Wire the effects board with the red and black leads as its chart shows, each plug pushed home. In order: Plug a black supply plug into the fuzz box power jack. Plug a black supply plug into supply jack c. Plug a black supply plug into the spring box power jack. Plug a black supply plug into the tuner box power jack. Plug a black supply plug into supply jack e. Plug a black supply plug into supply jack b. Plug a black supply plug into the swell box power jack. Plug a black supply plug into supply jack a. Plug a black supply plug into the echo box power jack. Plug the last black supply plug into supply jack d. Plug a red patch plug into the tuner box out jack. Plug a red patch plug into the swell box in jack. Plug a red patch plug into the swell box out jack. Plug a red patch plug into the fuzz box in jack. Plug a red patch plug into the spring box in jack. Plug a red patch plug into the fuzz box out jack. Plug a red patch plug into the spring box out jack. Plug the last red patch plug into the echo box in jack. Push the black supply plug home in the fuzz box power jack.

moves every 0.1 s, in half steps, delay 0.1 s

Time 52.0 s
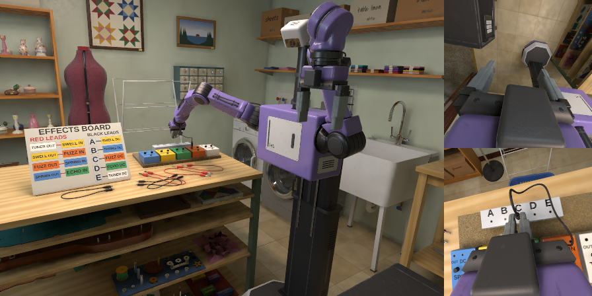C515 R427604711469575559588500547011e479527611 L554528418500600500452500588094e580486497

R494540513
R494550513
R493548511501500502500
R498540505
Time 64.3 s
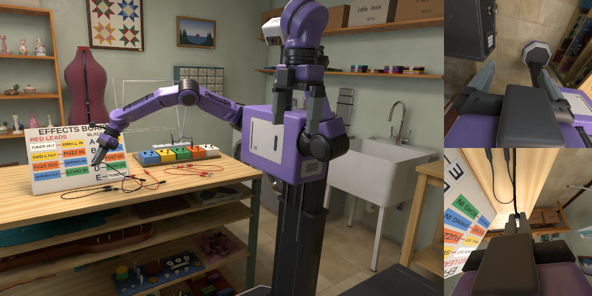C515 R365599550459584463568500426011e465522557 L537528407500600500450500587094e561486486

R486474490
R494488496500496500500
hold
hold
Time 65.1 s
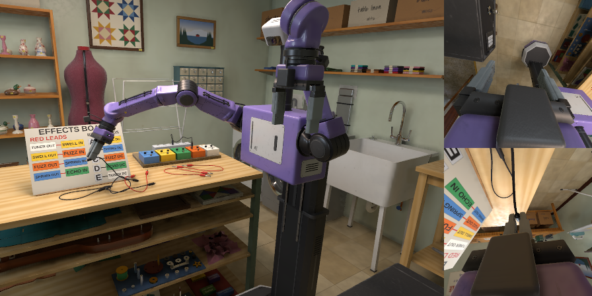C515 R363594549462584461572500431011e463523560 L537528407500600500450500587094e561486486

R556464516507484491500
R574454523511480490500e538446489
R586446527513476489500e544442487
R588440527515474488500
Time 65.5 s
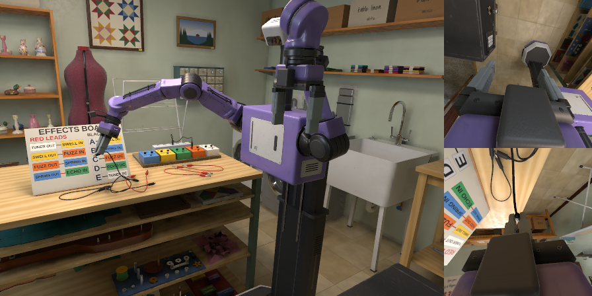C515 R373588552470588463578500437011e468516560 L537528407500600500450500587094e561486486

R581436525513474489500
R565432524509474490500
R554428521506474494500
R541424520505476496500
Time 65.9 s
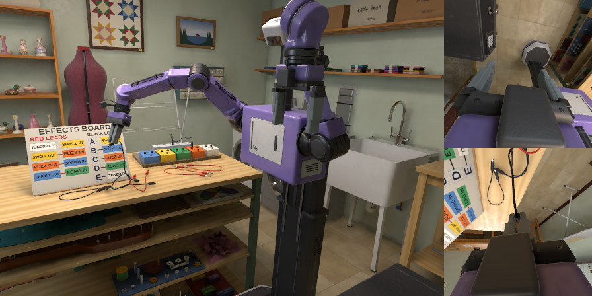C515 R385577556479591465586500450011e476507559 L537528407500600500450500587094e561486486

R533422516503476497500e525470517
R528420514501478497500
R523418511500478500500
R518418511500480500500
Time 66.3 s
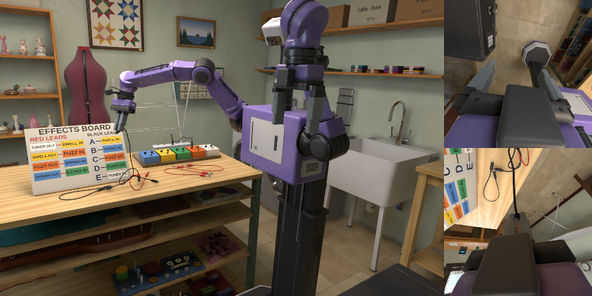C515 R391563559485592464592500462011e480501562 L537528407500600500450500587094e561486486

R513418508500482500500
R511418507499484498500
R508416506500484500500
R506416506500484500500e496494531
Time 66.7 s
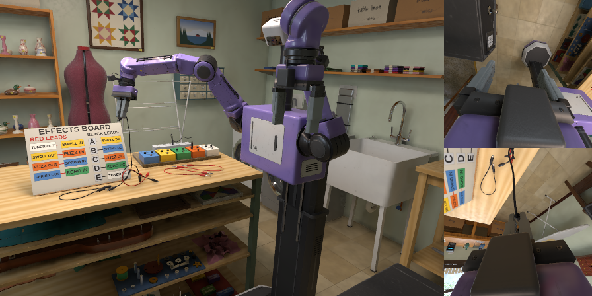C515 R393549560489592463596500472011e482497567 L537528407500600500450500587094e561486486

R506416506500484500500e492498532
R506424506500484500500e490502531
R506434504500486500500
R504450505500490500500
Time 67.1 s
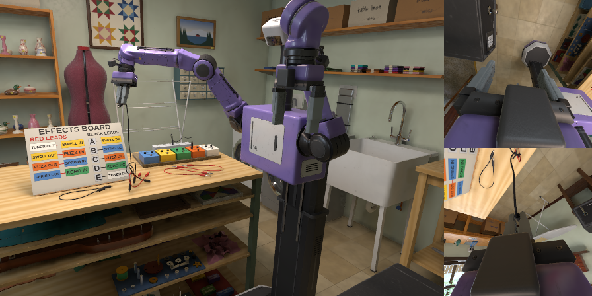C515 R394536561493592462598500481011e481497573 L537528407500600500450500587094e561486486

R503464503
R503480501
R502490499500498500500
hold
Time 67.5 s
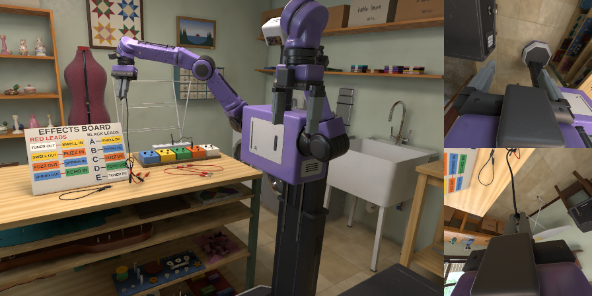C515 R395530562494592462599500485011e480497576 L537528407500600500450500587094e561486486

R500500500
hold
hold
hold
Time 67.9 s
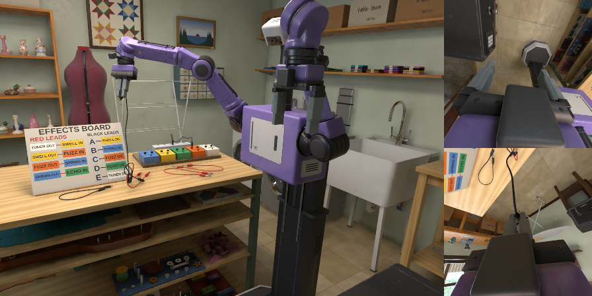C515 R395530562494592462599500485011e480497576 L537528407500600500450500587094e561486486

hold
hold
hold
hold
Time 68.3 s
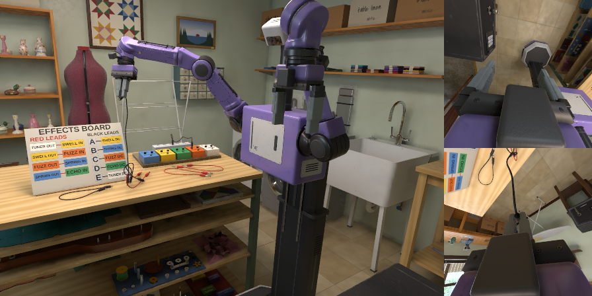C515 R395530562494592462599500485011e480497576 L537528407500600500450500587094e561486486

hold
hold
hold
hold
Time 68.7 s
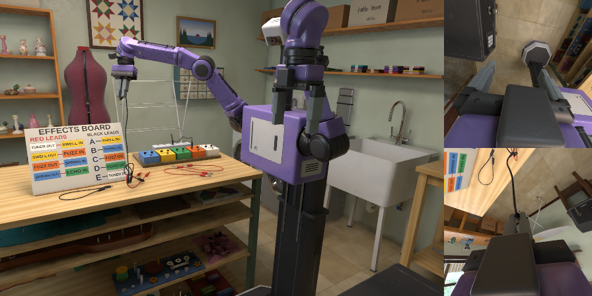C515 R395530562494592462599500485011e480497576 L537528407500600500450500587094e561486486

hold
hold
hold
R500528500
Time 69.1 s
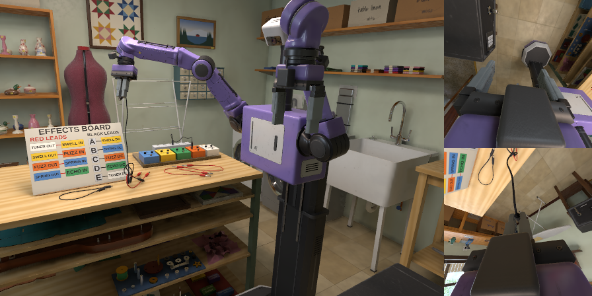C515 R395530562494592462599500485011e480497576 L537528407500600500450500587094e561486486

R500546500
R500516500
R500458500
R500412500500500500500
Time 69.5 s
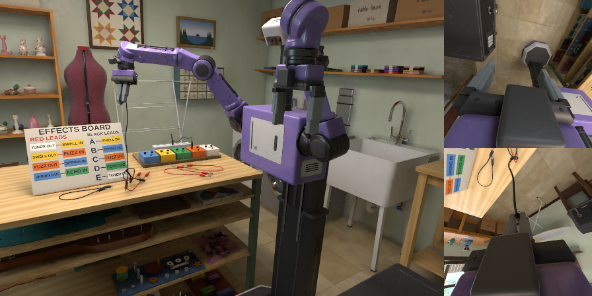C515 R395534562494592462599500485011e480497575 L537528407500600500450500587094e561486486

R502396499
R503410501
R501470502
R498538501e517486481
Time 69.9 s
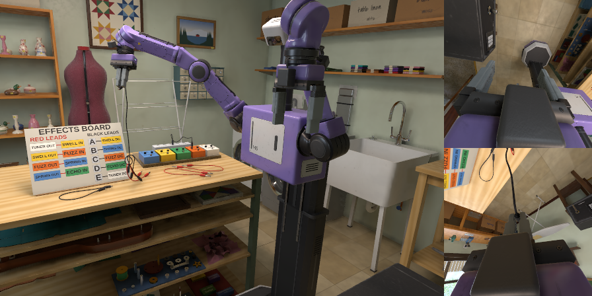C515 R395518562494592462599500485011e476500581 L537528407500600500450500587094e561486486

R500586500e535472460
R502600499
R503564503
R501512504
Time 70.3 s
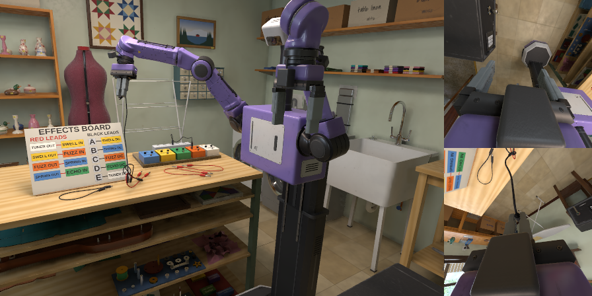C515 R395531561495592461599499486011e479498577 L537528407500600500450500587094e561486486

R499464504
R501444502
R500438500
R501438497
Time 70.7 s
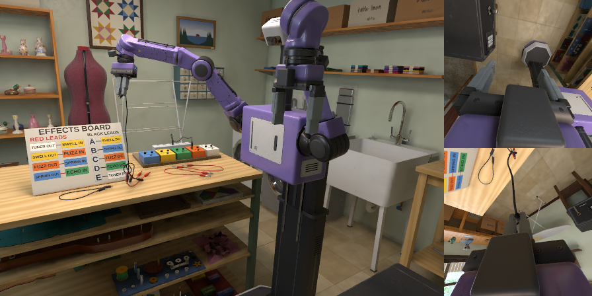C515 R395526562494592462599500485011e479498578 L537528407500600500450500587094e561486486

R499438498
R501440497
R502450499
R500484500
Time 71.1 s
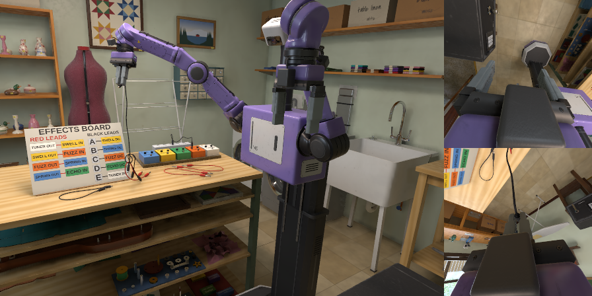C515 R395516561494592462599500485011e474502582 L537528407500600500450500587094e561486486

R499522503
R501548502
R503558501e543460470
R503560503e535470467
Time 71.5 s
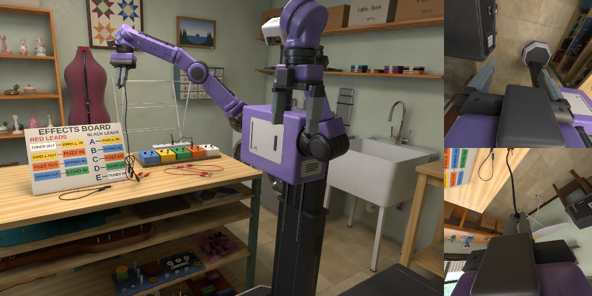C515 R395519561495592461599499486011e474502582 L537528407500600500450500587094e561486486

R501560502
R499560503
R499532503
R501478502
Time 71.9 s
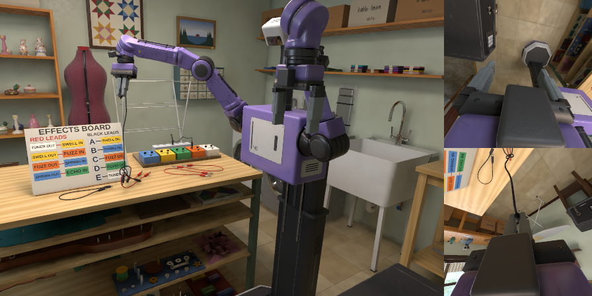C515 R395530562495592461599500486011e479498577 L537528407500600500450500587094e561486486

R502426499
R501400497
R501424502
R499470504
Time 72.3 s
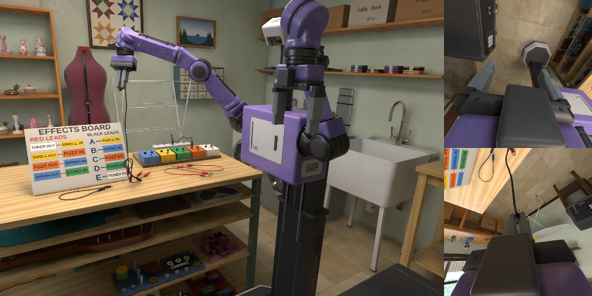C515 R395518561494592462599500486011e476500580 L537528407500600500450500587094e561486486

R499502504
hold
hold
hold
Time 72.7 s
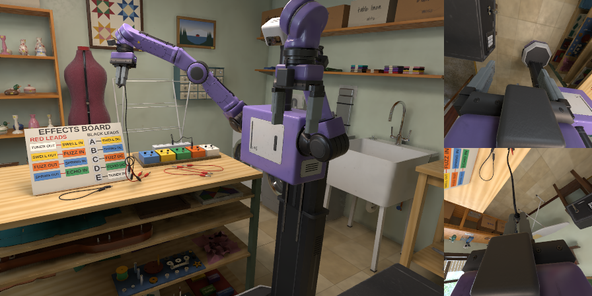C515 R395517562495592461599500485011e474502582 L536528407500600500450500587094e561486486

hold
hold
hold
hold
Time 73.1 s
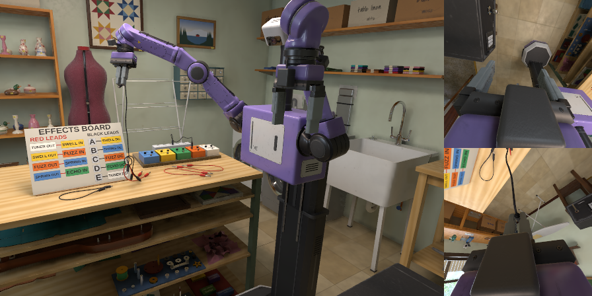C515 R395517562494592461599500485011e474502582 L537528407500600500450500587094e561486486

hold
hold
hold
R500500500
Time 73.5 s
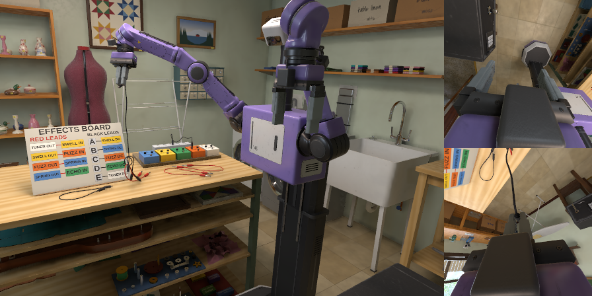C515 R395517562494592461599500485011e474502582 L537528407500600500450500587094e561486486

hold
hold
hold
hold
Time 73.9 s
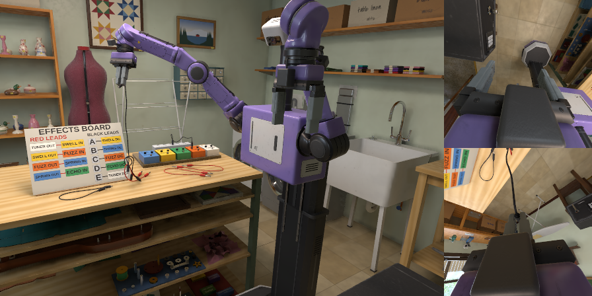C515 R395517562494592461599500485011e474502582 L537528407500600500450500587094e561486486

R514528504
R527558512e562448466
R538578519e574444457
R534540520
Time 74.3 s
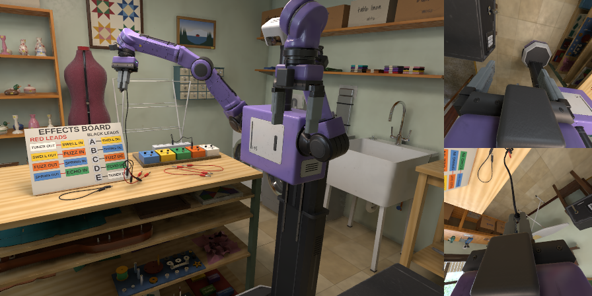C515 R397523563495592461599499486011e479498580 L536528407500600500450500587094e561486486

R521480512
R506430506
R499408503
R498404501
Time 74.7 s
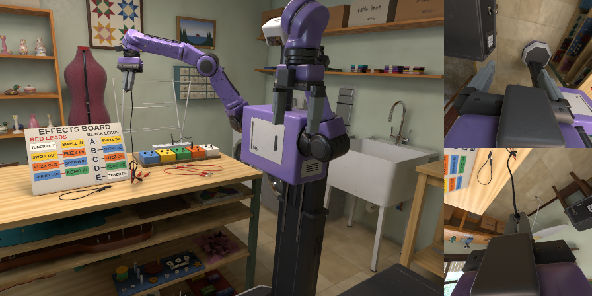C515 R400520564494592462599500485011e484494579 L537528407500600500450500587094e561486486

R500432500
R501492502
R502550499
R502584499e544468462
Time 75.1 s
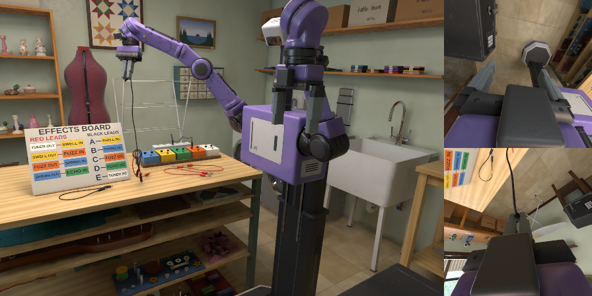C515 R400512564495592461599500486011e478498584 L537528407500600500450500587094e561486486

R503594501e537474455
R501554504
R499490503
R499432503
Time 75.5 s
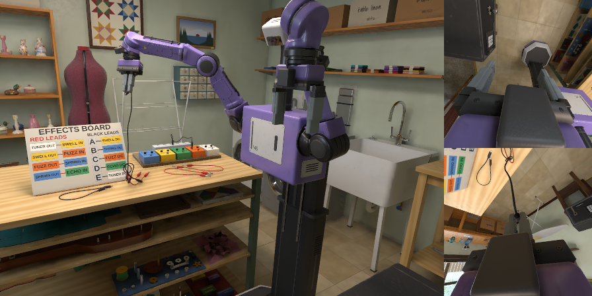C515 R400524564495592461599500485011e484493578 L537528407500600500450500587094e561486486

R500404500
R502400499
R503422501
R502456506
